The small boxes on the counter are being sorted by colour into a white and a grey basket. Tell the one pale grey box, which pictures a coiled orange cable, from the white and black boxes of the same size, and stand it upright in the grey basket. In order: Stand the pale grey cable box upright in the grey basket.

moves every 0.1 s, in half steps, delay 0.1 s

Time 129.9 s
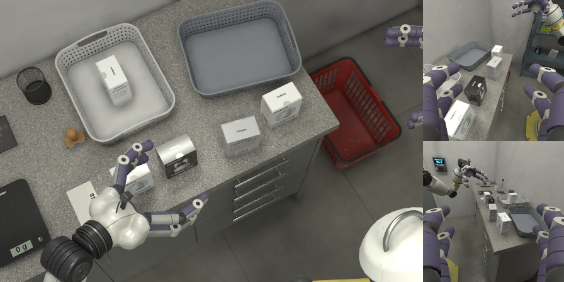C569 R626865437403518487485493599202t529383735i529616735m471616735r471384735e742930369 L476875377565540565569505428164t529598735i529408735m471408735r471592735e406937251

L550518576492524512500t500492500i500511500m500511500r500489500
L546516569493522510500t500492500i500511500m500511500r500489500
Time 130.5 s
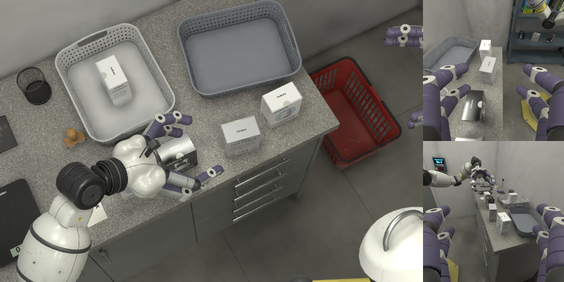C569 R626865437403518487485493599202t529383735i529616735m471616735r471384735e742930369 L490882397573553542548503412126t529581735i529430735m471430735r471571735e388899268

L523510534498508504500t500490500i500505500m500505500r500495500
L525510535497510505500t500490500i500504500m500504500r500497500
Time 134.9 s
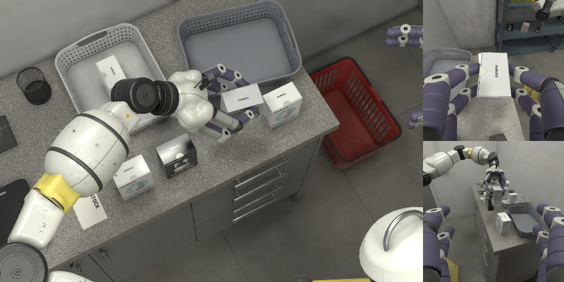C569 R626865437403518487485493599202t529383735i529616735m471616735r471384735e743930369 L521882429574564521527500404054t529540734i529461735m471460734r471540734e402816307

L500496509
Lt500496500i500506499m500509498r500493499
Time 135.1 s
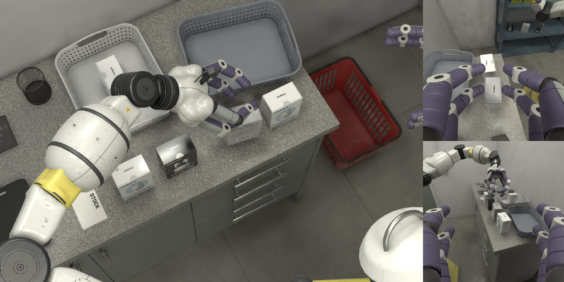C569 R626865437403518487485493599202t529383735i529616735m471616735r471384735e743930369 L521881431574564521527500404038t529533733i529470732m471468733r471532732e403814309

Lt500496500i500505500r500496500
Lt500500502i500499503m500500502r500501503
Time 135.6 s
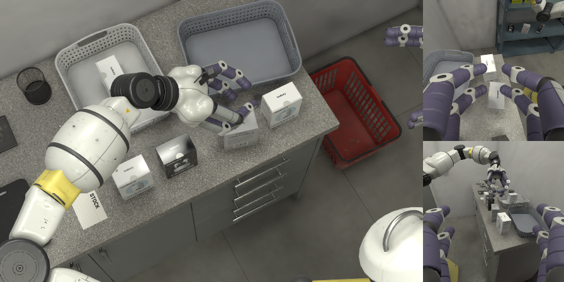C569 R626865437403518487485493599202t529383735i529616735m471616735r471384735e743930369 L521881431575563522528500404034t529531734i529471734m471471734r471530734e403815309

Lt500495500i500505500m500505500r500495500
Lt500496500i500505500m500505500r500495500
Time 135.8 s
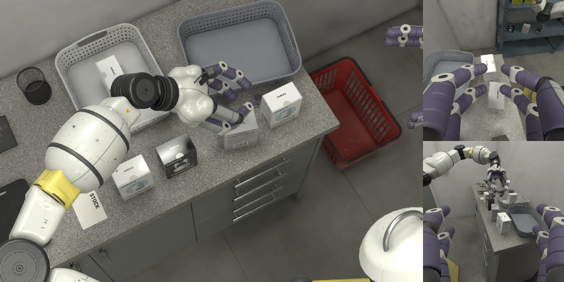C569 R626865437403518487485493599202t529383735i529616735m471616735r471384735e743930369 L521881431575563522528500404029t529529734i529474734m471472734r471528734e403815309

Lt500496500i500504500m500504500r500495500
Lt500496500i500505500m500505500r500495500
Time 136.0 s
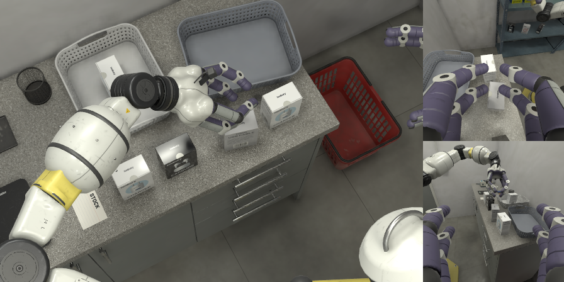C569 R626865437403518487485493599202t529383735i529616735m471616735r471384735e743930369 L521881431575563522528500404023t529525734i529477734m471475734r471525735e403815309

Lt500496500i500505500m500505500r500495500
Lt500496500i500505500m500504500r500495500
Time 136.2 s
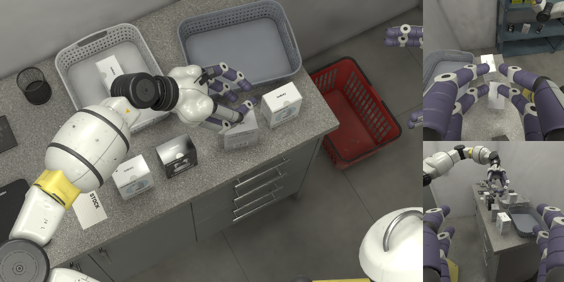C569 R626865437403518487485493599202t529383735i529616735m471616735r471384735e743931369 L521881431575563522528500404018t529523734i529479734m471478734r471522734e403815309

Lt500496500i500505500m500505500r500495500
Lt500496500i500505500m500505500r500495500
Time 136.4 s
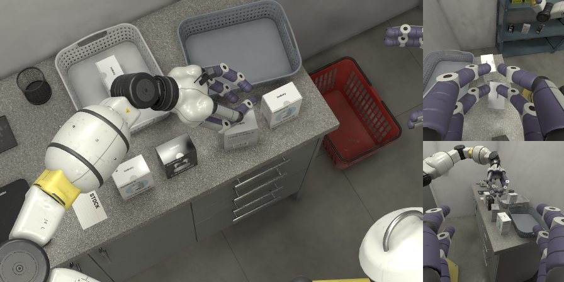C569 R626865437403518487485493599202t529383735i529616735m471616735r471384735e743931369 L521881431575563522528500404013t529521734i529482734m471481734r471519735e403815309

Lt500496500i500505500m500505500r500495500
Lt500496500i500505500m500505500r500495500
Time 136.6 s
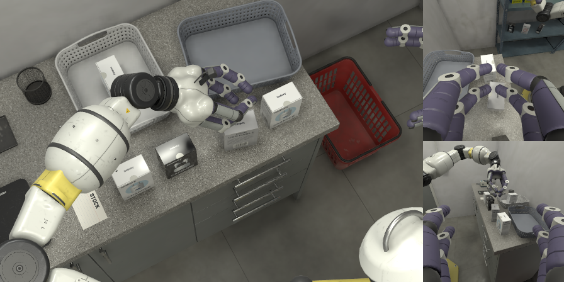C569 R626865437403518487485493599202t529383735i529616735m471616735r471384735e743931369 L521881431575563522528500404007t529518734i529485735m471483734r471516735e403815309

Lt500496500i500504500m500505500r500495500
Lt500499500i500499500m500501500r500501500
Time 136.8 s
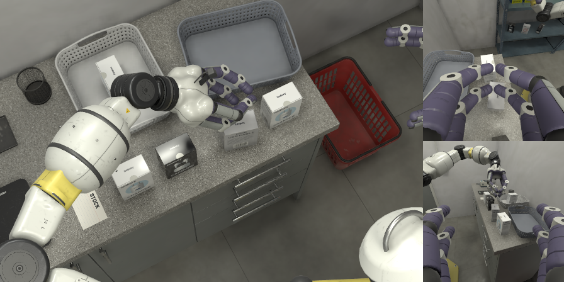C569 R626865437403518487485493599202t529383735i529616735m471616735r471384735e743930369 L521881431575563522528500404002t529515734i529488735m471486734r471513735e403815309

L495504497t500513500i500483500m500485500r500516500
L487510494t500516500i500473500m500473500r500527500
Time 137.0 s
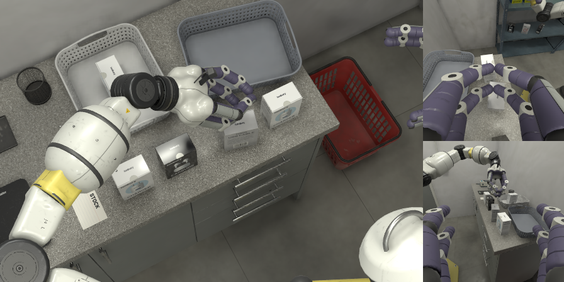C569 R626865437403518487485493599202t529383735i529616735m471616735r471384735e743930369 L521881431575563522528500404000t529514734i529489735m471488735r471512735e403815309

L482516491499502502500t500527500i500463500m500464500r500536500
L480518490t500532501i500462500m500462500r500538500
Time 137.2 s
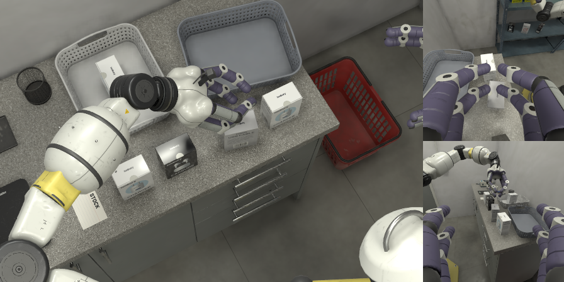C569 R626865437402518487485493599202t529383735i529616735m471616735r471384735e743931369 L520882430575563522528500404024t529525734i529475735m471475735r471525735e402816308

L480518490499502502500t500531500
L480518490
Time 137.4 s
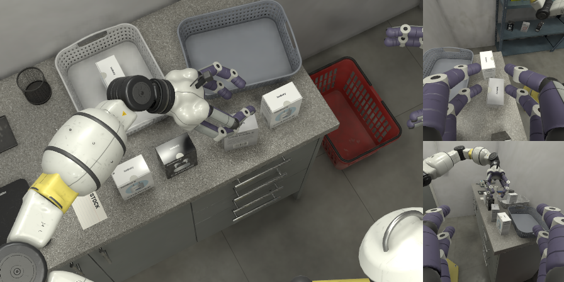C569 R626865437402518487485493599202t529383735i529616735m471616735r471384735e743931369 L518883429574564521527500404067t529544735i529451735m471451735r471549735e401817307

L480518490499502502500
L480518490498502504500i500498500
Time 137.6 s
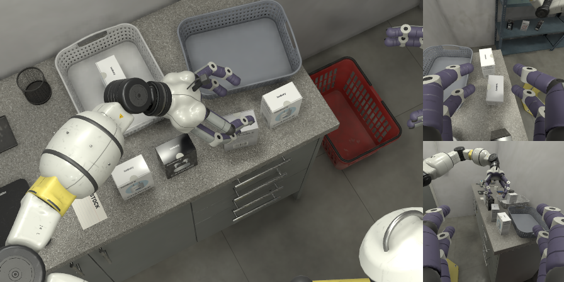C569 R626865437402518487485493599202t529383735i529616735m471616735r471384735e743931369 L515885428574564520526500404096t529561735i529439735m471439735r471562735e400819306

L482518491498502504500
L483518489
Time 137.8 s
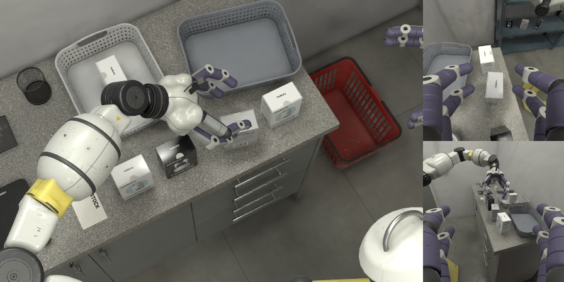C569 R626865437402518487485493599202t529383735i529616735m471616735r471384735e743931369 L513887427574565520526500403099t529563735i529438735m471438735r471563735e399820305

L483520489499502502500
L482520491498502504500
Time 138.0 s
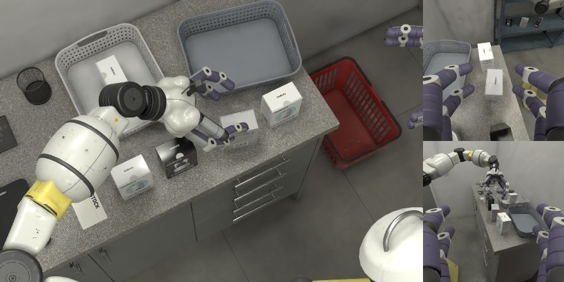C569 R626865437402518487485493599202t529383735i529616735m471616735r471384735e743931369 L512889426573565519525500403100t529563735i529437735m471438735r471563735e399821304

L484522492498502504500
L487522491
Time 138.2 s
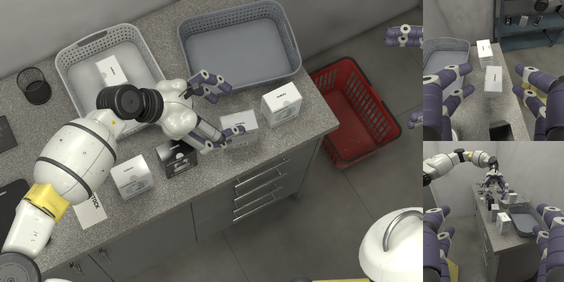C569 R626865437402518487485493599202t529383735i529616735m471616735r471384735e743931369 L510891425573566519525500403100t529563735i529437735m471438735r471563735e398822304

L490524493499502502500
L496524496
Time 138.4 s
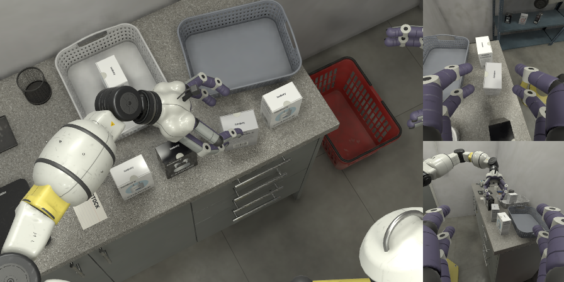C569 R626865437402518487485493599202t529383735i529616735m471616735r471384735e743931369 L508894424573566518524500403100t529563735i529437735m471438735r471563735e397823303

L501518498
hold
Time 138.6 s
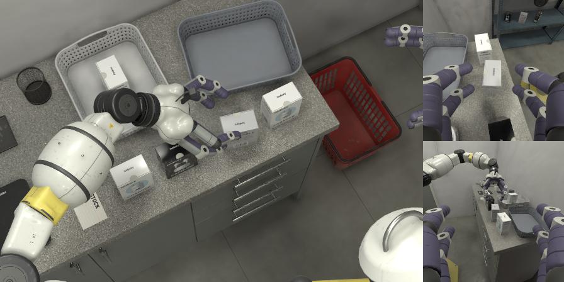C569 R626865437403518487485493599202t529383735i529616735m471616735r471384735e743931369 L507896424573566517524500403100t529563735i529437735m471438735r471563735e397824303

hold
hold
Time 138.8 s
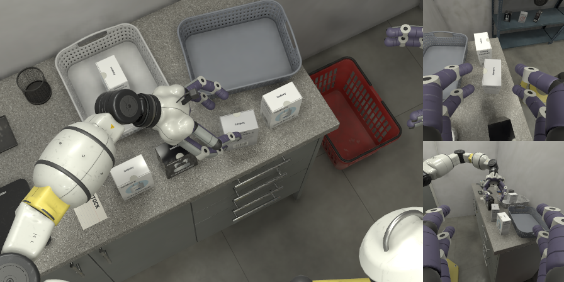C569 R626865437402518487485493599202t529383735i529616735m471616735r471384735e743931369 L508897423573567517523500403100t529563735i529437735m471438735r471563735e397824303

L500504500t500499500i500501500m500501500r500499500
L505516503t500495500i500505500m500505500r500495500
L513530504
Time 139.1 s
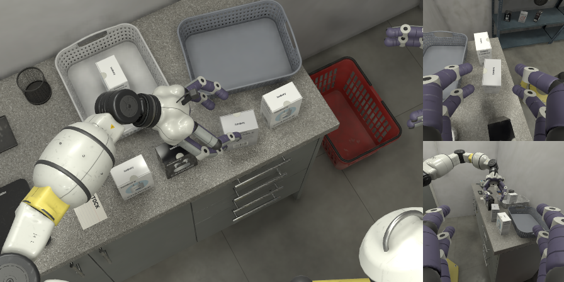C569 R626865437403518487485493599202t529383735i529616735m471616735r471384735e743931369 L508897423572567517523500403100t529563735i529437735m471438735r471563735e397824303

L523546507500502500500t500495500i500505500m500505500r500495500
L530558508t500495500i500505500m500505500r500495500
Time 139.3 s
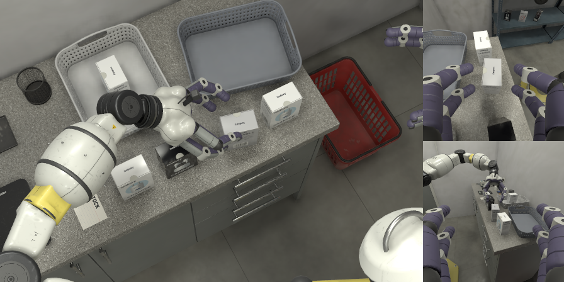C569 R626865437403518487485493599202t529383735i529616735m471616735r471384735e743930369 L509900424572567517523499403093t529559735i529441735m471441735r471559735e397824305

L531566509t500495500i500505500m500505500r500495500
L531564509t500495500i500505500m500505500r500495500
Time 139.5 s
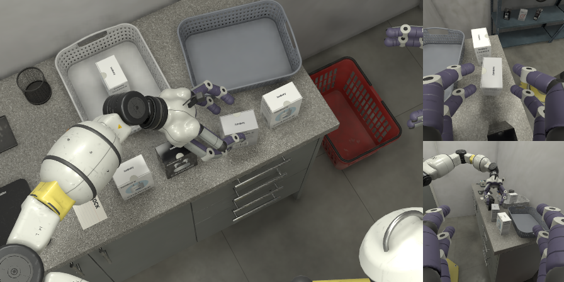C569 R626865437403518487485493599202t529383735i529616735m471616735r471384735e743930369 L512906425573567516522499402088t529557735i529443735m471443735r471557735e398825308

L528554507t500495500i500505500m500505500r500495500
L522544504t500495500i500505500m500505500r500495500
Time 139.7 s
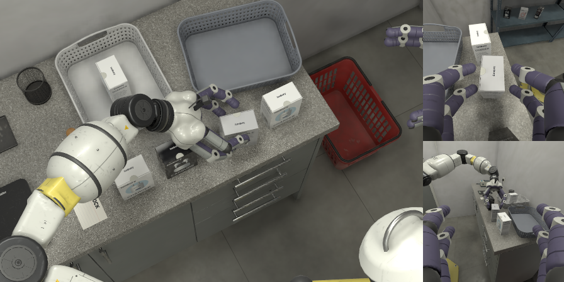C569 R626865437403518487485493599202t529383735i529616735m471616735r471384735e743930369 L515913425573567516522499402081t529553735i529446735m471446735r471554735e400826312

L514532503t500495500i500505500m500505500r500495500
L510522503t500495500i500505500m500505500r500494500
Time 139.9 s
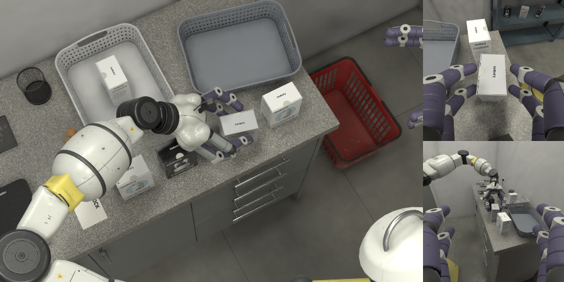C569 R626865437403518487485493599202t529383735i529616735m471616735r471384735e742930369 L518918426573567516522499402075t529550735i529449735m471449735r471551735e400827315

L506512501t500495500i500505500m500505500r500494500
Lt500495500i500505500m500505500r500494500
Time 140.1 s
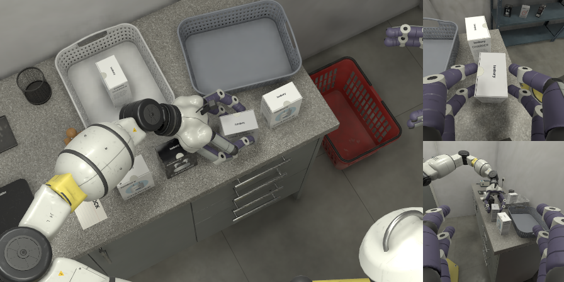C569 R626865437403518487485493599202t529383735i529616735m471616735r471384735e743930369 L519920426573567516522499403069t529547735i529452735m471452735r471548735e401827316

Lt500495500i500505500m500505500r500494500
Lt500495500i500505500m500499500r500494500
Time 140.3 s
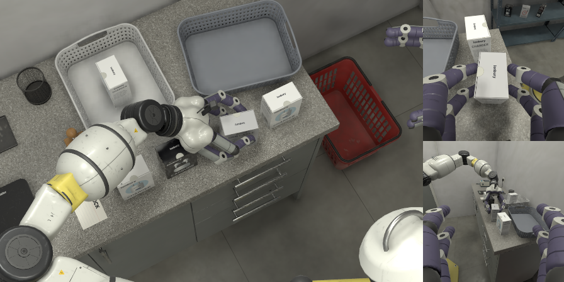C569 R626865437403518487485493599202t529383735i529616735m471616735r471384735e743930369 L520921426573567516522500403063t529544735i529455735m471455735r471544735e401827316

Lt500495500i500505500m500498500r500494500
Lt500499500i500501500m500501500r500499500
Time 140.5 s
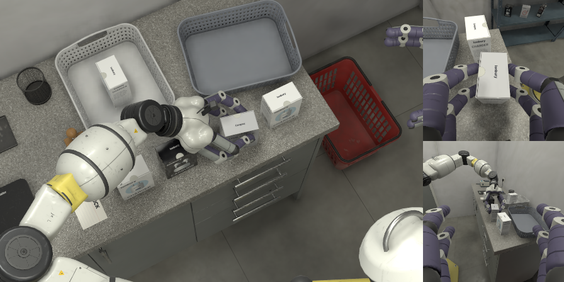C569 R626865437403518487485493599202t529383735i529616735m471616735r471384735e743931369 L519921426573567517523500403058t529541735i529457735m471456735r471541735e401827316

L499498502t500497499i500506499m500507499r500496499
L499482502t500495498i500511497m500511498r500493498
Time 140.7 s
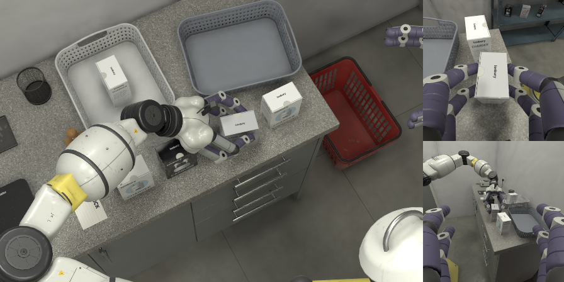C569 R626865437402518487485493599202t529383735i529616735m471616735r471384735e743931369 L519921426573567517523500403057t529540735i529457735m471455735r471539735e401827316

L500460500t500492497i500513496m500512497r500489496
L500428500r500489497
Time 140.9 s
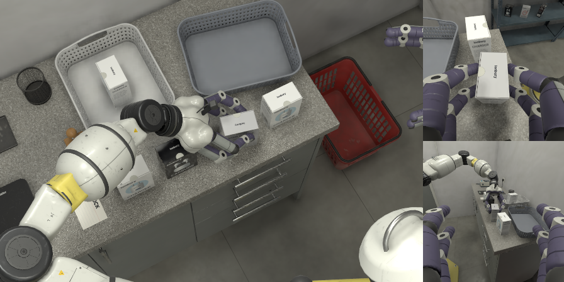C569 R626865437402518487485493599202t529383735i529616735m471616735r471384735e743931369 L519920426573567516523499403056t529540735i529458735m471458735r471539735e401827316

L501406503t500493498i500511497e509460482
L501390507m500509498e514454485
